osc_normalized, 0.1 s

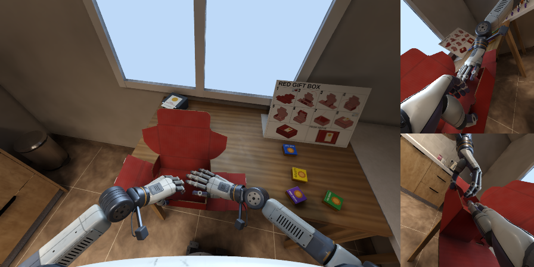R 385 -22 12, 20 41 -89, 37 81 46, 29, tips 55 104 74, 27 143 97, 4 153 101, -18 145 97, -40 123 84. L 345 99 79, 15 -20 -97, -57 79 -24, 51, tips 15 -14 124, 21 -80 125, 4 -80 126, -12 -80 121, -27 -82 109. Base. Head 0 50. Camera 125 0 709, 64 0 -76, 0 -100 0

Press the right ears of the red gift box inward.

[-0.018, 0.000, -0.004, 0.001, 0.051, 0.005, 0.37, 0.000, 0.000, 0.000, 0.000, 0.000, 0.000, 0.000, 0.000, 0.000, 0.000, 0.000, 0.000, -0.006, 0.005, -0.004, 0.000, 0.000, 0.000, 0.000, 0.000, 0.000, -0.05, 0.000, 0.000, 0.000, 0.000, 0.000, 0.000, 0.000, 0.000, 0.000, 0.000, 0.000, 0.000, 0.000, 0.000, 0.000, 0.000, 0.000, 0.000, 0.000, 0.000]
